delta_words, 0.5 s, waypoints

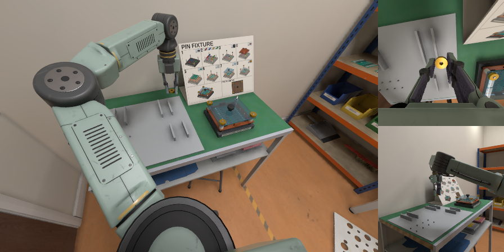R -82 374 567, 0 100 0, 99 0 16, 25. Base. Camera 503, 0 74 67, 100 0 0

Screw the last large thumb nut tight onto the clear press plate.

R right 142 away 3 ccw 45 close 25
